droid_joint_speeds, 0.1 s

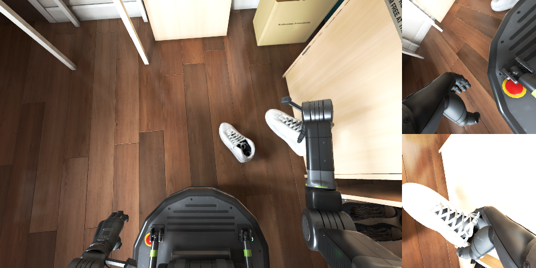R joints 32 15 3 92 -18 -93 37, 468 -415 204, -45 -9 -89, 59 -78 -23, 74, tips 17 6 125, 21 95 125, 4 95 125, -12 95 121, -28 88 109. L joints -40 12 4 122 -1 -34 8, 113 287 170, -33 12 -94, -94 1 33, 63, tips 15 -8 124, 21 -86 125, 4 -86 125, -13 -86 122, -27 -88 110. Torso joints 6. Base. Head 0 46. Camera 313 -1 868, 23 0 -97, 0 -100 0

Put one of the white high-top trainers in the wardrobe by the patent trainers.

[0.00, 0.00, 0.00, 0.00, 0.00, 0.00, 0.00, 0.38, 0.000, 0.000, 0.000, 0.000, 0.000, 0.000, 0.000, 0.000, 0.000, 0.000, 0.000, 0.000, 0.000, 0.000, 0.000, 0.00, 0.00, 0.00, 0.00, 0.00, 0.00, 0.00, 0.34, 0.000, 0.000, 0.000, 0.000, 0.000, 0.000, 0.000, 0.000, 0.000, 0.000, 0.000, 0.000, 0.000, 0.000, 0.000, 0.000, 0.000, 0.000, 0.00, 0.00, 0.00]
